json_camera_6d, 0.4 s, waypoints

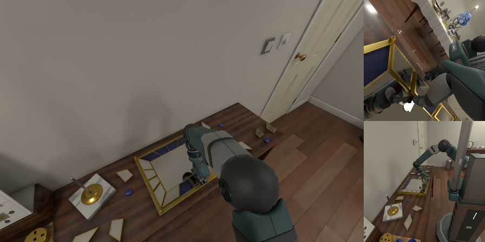R 71 268 691, -21 73 65, 54 64 -55, 27, tips 15 18 125, 15 74 125, 7 45 63. Base. Head 57 46. Camera 1514, 0 -70 -72
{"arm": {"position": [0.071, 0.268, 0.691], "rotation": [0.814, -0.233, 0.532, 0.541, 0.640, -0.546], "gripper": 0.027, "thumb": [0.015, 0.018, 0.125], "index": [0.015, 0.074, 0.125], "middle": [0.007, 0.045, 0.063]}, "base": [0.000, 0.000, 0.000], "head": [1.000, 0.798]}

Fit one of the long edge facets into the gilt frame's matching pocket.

{"arm": {"position": [0.076, 0.269, 0.692], "rotation": [0.816, -0.233, 0.529, 0.537, 0.644, -0.545], "gripper": 0.011, "thumb": [0.016, 0.029, 0.123], "index": [0.016, 0.062, 0.124], "middle": [0.007, 0.045, 0.063]}, "base": [0.000, 0.000, 0.000], "head": [0.999, 0.798]}
